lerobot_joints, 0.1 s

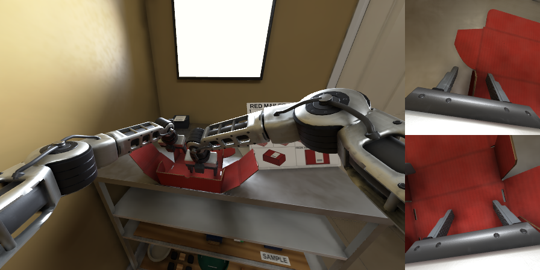R joints 107 2 -125 72 -88 59 84, 575 -17 878, 41 -9 -91, -21 -98 0, 89. L joints 88 10 -96 39 -98 52 21, 719 106 893, 55 -12 -83, -22 -98 0, 65. Torso joints 350. Base. Camera 129 -3 1256, 90 -2 -43, -3 -100 0
{"right_j1.pos": 107.0, "right_j2.pos": 1.6, "right_j3.pos": -125.2, "right_j4.pos": 72.2, "right_j5.pos": -87.8, "right_j6.pos": 59.0, "right_j7.pos": 83.6, "right_grip.pos": 81, "left_j1.pos": 87.7, "left_j2.pos": 9.7, "left_j3.pos": -95.6, "left_j4.pos": 38.7, "left_j5.pos": -98.0, "left_j6.pos": 52.2, "left_j7.pos": 20.8, "left_grip.pos": 59, "t1.pos": 350.4, "forward.pos": 0.0, "left.pos": 0.0, "turn_left.pos": 0.0}

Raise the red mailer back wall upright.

{"right_j1.pos": 105.8, "right_j2.pos": 1.6, "right_j3.pos": -125.5, "right_j4.pos": 71.2, "right_j5.pos": -87.6, "right_j6.pos": 58.4, "right_j7.pos": 82.9, "right_grip.pos": 81, "left_j1.pos": 87.5, "left_j2.pos": 9.0, "left_j3.pos": -95.4, "left_j4.pos": 37.3, "left_j5.pos": -97.8, "left_j6.pos": 52.1, "left_j7.pos": 20.1, "left_grip.pos": 22, "t1.pos": 349.6, "forward.pos": 0.0, "left.pos": 0.0, "turn_left.pos": 0.0}
